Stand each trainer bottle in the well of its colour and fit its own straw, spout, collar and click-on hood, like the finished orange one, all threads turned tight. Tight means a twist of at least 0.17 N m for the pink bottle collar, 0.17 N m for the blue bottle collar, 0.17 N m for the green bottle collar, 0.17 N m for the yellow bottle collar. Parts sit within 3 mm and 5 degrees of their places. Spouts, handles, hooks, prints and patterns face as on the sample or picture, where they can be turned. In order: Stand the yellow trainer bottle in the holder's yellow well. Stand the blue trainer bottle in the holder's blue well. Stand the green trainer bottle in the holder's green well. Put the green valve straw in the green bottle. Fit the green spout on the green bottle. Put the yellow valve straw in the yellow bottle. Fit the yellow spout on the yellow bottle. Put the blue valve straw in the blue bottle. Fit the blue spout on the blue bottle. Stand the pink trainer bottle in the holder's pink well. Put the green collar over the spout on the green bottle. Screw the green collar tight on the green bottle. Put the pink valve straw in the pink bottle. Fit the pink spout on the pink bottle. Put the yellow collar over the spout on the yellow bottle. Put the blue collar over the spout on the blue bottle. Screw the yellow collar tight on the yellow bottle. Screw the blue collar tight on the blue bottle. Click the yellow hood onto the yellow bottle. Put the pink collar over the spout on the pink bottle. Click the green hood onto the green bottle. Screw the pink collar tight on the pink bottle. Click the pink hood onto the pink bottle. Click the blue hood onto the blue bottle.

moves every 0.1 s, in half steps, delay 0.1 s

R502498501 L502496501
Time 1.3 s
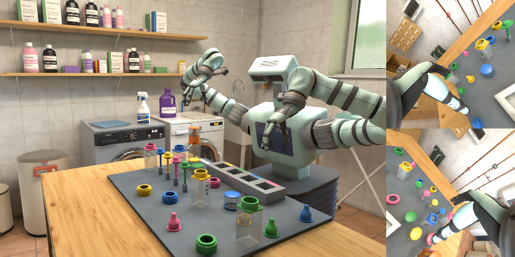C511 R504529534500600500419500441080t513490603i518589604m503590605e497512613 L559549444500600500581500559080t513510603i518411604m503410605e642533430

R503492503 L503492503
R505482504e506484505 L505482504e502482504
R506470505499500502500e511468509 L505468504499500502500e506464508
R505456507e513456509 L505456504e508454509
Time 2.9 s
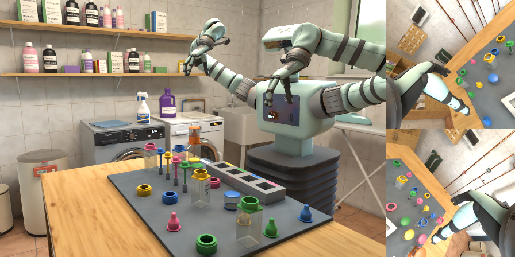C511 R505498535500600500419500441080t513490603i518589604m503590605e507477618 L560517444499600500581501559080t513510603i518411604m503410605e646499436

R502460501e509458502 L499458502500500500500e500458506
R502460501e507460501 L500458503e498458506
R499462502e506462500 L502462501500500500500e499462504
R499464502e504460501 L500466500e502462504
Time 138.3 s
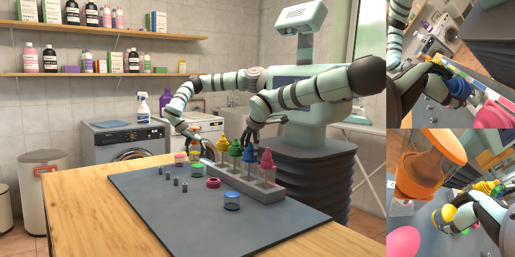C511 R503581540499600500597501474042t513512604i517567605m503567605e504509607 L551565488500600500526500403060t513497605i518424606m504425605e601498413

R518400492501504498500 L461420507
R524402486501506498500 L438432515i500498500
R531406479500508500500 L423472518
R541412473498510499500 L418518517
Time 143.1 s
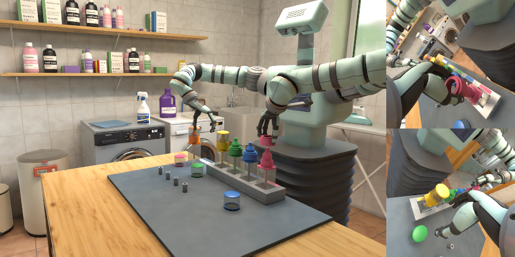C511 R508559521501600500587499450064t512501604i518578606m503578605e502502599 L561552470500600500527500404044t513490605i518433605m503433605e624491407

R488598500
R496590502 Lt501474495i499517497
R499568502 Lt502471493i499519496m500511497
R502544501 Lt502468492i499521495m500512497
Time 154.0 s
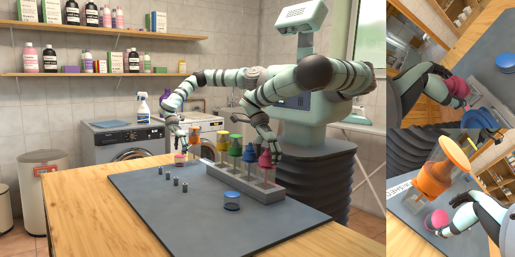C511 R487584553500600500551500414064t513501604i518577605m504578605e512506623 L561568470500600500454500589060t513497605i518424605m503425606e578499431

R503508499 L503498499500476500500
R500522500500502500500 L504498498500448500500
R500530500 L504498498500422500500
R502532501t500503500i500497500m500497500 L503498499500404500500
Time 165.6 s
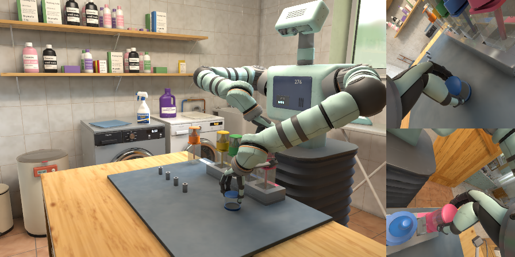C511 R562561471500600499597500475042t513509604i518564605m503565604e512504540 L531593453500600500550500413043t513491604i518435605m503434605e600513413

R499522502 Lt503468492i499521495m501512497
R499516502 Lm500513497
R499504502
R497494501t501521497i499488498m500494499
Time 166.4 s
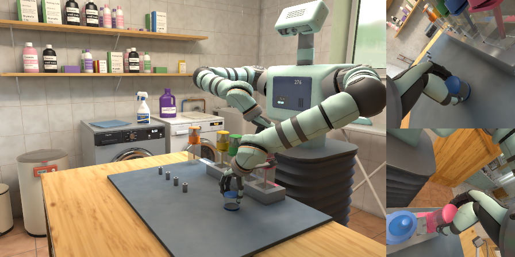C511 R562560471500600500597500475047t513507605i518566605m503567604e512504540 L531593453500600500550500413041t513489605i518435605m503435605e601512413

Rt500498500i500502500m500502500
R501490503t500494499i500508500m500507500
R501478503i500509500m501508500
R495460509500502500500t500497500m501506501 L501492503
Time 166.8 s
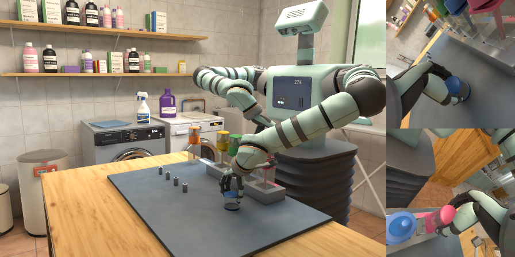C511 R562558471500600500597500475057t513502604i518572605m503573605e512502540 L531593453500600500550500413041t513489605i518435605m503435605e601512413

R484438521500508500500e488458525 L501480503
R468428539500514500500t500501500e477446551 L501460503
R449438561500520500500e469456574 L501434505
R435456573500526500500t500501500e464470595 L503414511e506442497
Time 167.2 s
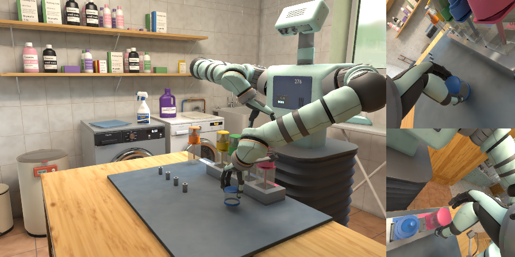C511 R555545478500600500594500465060t513502604i518576605m504576605e507492552 L531585453500600500550500413041t513489605i518435605m503435605e602506412

R429472579500528500500e469478605 L505402515500504500500e511440497
R425482581501528498500e478484610 L511396520500508500500e514440499
R425490581503530499500 L518398529500512500500
R425494581502530501500 L524402542501518498500
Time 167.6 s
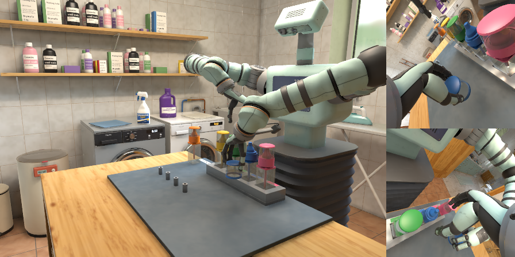C511 R538540496500600499583500445060t513503604i518576605m504576605e502488577 L533563457499600499545500411041t513489605i518435605m503435605e606492412

R428498581502528501500 L532412556501524498500
R425502581503530499500 L540428567501528498500
R425504581501530498500e519498599 L546446580501534498500e491470511
R425506581500530500500 L549466586500536500500e479478516
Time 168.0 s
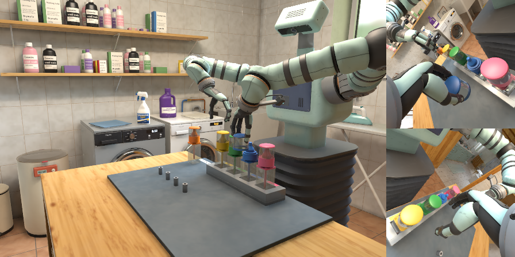C511 R521541513501600499569499427060t513503604i518576605m504576606e504488601 L542547471500600500525500403041t513489605i518435605m503435605e606484414

R426508580502530501500 L549486584500536500500e472488516
R428510576502528501500 L542498571501532498500
R433510572502528501500 L531504550503522499500
R443508562502524501500 L520506530503512499500
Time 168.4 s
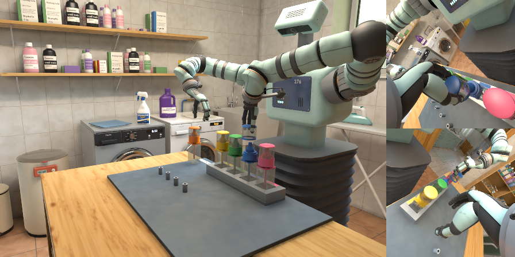C511 R505543531501600499551499414060t513503604i518576605m504576606e511488618 L551546487499600500503500400041t513489605i518435605m503435605e601482417

R462504542502516501500
R479502525502510501500
R492500509
hold
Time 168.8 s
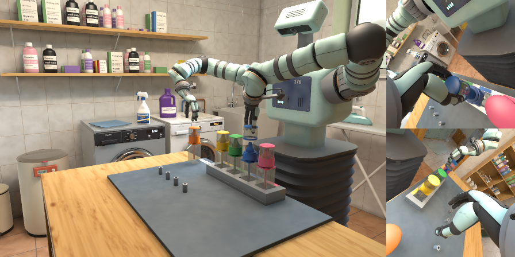C511 R498545538500600500543500410060t513503604i518576605m504576606e514489623 L551547488500600500501500400041t513489605i518435605m503435605e600483417

hold
hold
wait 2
R505496496 L505498499
hold
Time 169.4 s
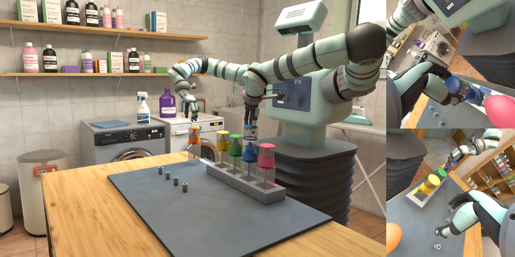C511 R498545538500600500543500410060t513503604i518576605m504576606e514489623 L551547488500600500501500400041t513489605i518435605m503435605e600483417

hold
L503498499
hold
hold
L503500499503502499500
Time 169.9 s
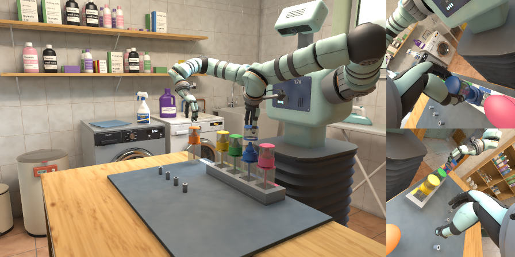C511 R498545537500600500543500410060t513503604i518576605m504576606e514489623 L552547488500600500501500400041t513489605i518435605m503435605e600483417

L503504499505502499500
L504518498507500500500
L504534498506500501500
L503540499504500500500
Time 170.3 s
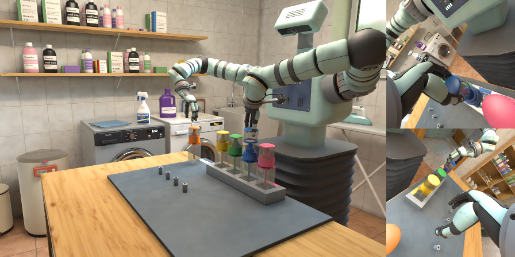C511 R498545537500600500543500410060t513503604i518576605m504576606e514489623 L552552488500600505500505400041t513489605i518435605m503435605e600488415

L504536500
L504526500
L503518499
L502514501m501511498e495506501
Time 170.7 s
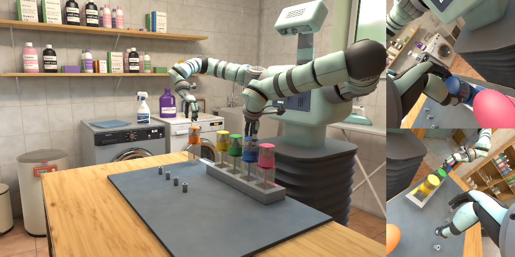C511 R498545537500600500543500410060t513503604i518576605m504576606e514489623 L552558488501600506500506400042t513490605i518435605m503435605e599492415

L503516499e494502503
L503518499e495510501
L503520499
L503524499
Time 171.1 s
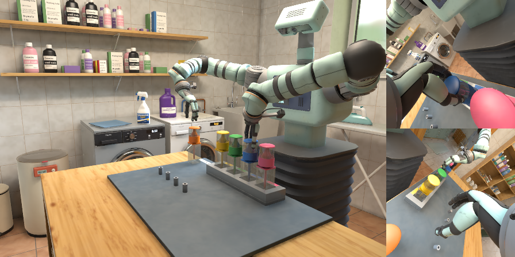C511 R499545537500600500543500410060t513503604i518576605m504576606e514488623 L552560488500600506501506400043t513490604i518435605m503435605e598492415

L504528498
L502526497
hold
L502508497
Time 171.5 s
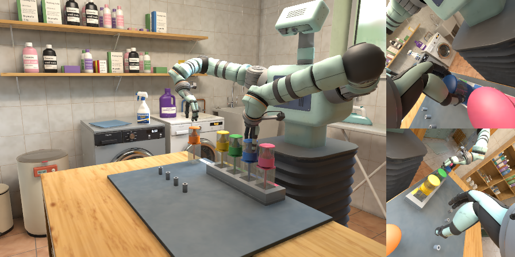C511 R499545537500600500543500410060t513503604i518576605m504576606e514488623 L552562488500600506501506400042t515490604i518436605m503435605e598494415

L502496497t501471493i500518496
L501490498t500487499i500508499m500505499
L503488499t500501500i499500500m500500499
Lt500501500i499499500m500499500
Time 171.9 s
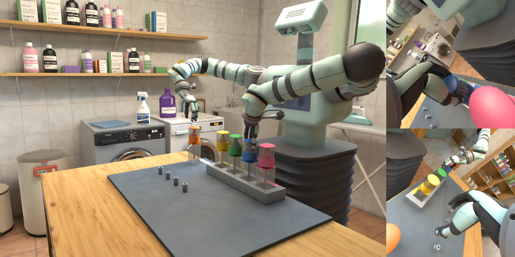C511 R498545537500600500543500410060t513503604i518576605m504576606e514488623 L551560488501600506500506400044t515492605i518435605m503434605e599493415

L506492501t500501500i500498500m500498500
Lt500501500i500498500m500498500
Lt500503500i500496500m500496500
R503498499 L500490500t499506500i500491500m500492500
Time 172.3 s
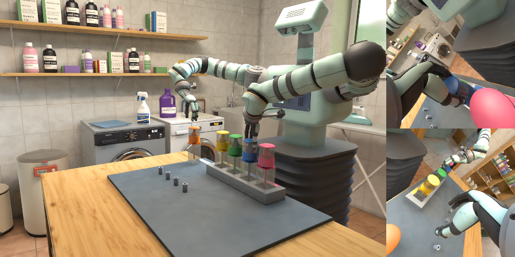C511 R499544537500600500543500410060t513503604i518576605m504576606e514488623 L552560488501600506500506400049t515494605i517432605m503432605e599493415

L501478498t499504500
L504458493t498502500
L508436486m501498500
L516432465497500501500t499499500e540462491
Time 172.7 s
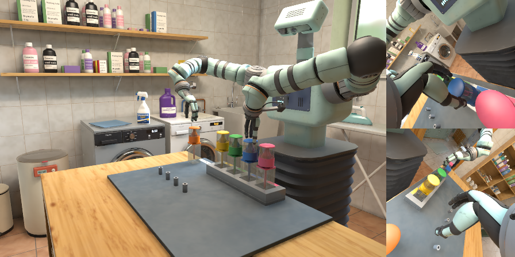C511 R498545537500600500543500410060t513503604i518576605m504576606e514488623 L552551486500600506500506400060t513498605i518424605m503425605e602488414

L522440441496500500500e554464487
L528458424496500500500e567480481
L529476413496500500500e567494481
L529490413496500500500e562498485
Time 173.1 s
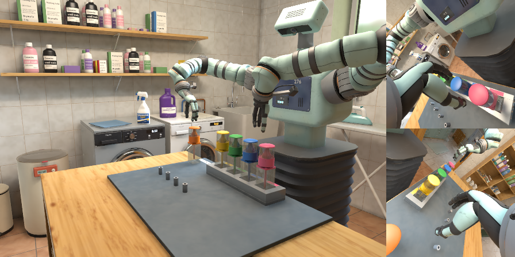C511 R499544537500600500543500410060t513503604i518576605m504576606e514489623 L557541470500600503501503400060t513497605i518424605m504424605e616483410

L527498421496500500500
L521502440
L513502461497502498500
L508502482
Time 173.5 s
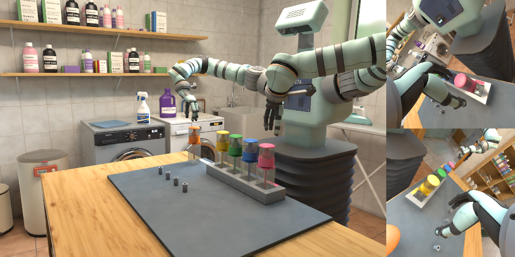C511 R499544537500600500543500410060t513503604i518576605m504576606e514489623 L562542457500600501500501400060t513497605i518424605m504424605e625483409

L503500495
hold
hold
hold
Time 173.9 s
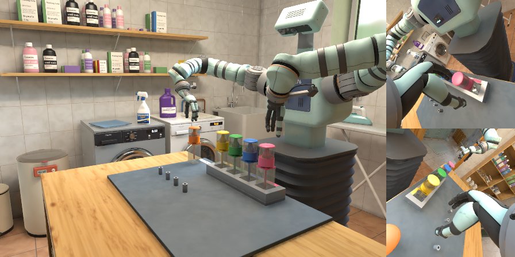C511 R499545537500600500543500410060t513503604i518576605m504576606e514489623 L562542456500600500500500400060t513497605i518424605m504424605e626483409

hold
hold
hold
hold
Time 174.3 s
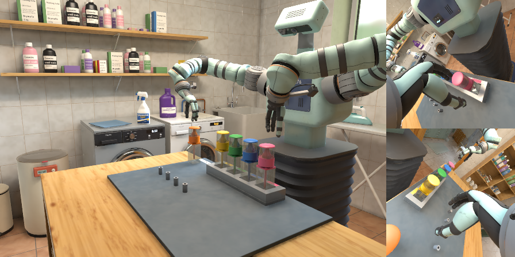C511 R499545537500600500543500410060t513503604i518576605m504576606e514489623 L562542456500600500500500400060t513497605i518424605m504424605e626483409

hold
hold
hold
hold
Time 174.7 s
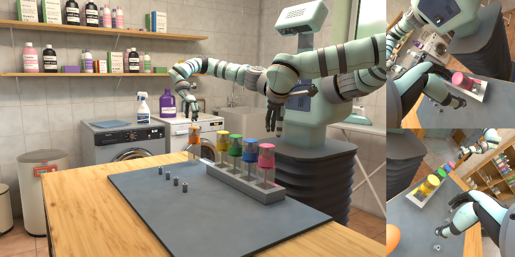C511 R499545537500600500543500410060t513503604i518576605m504576606e514489623 L562542456500600500500500400060t513497605i518424605m504424605e626483409

done
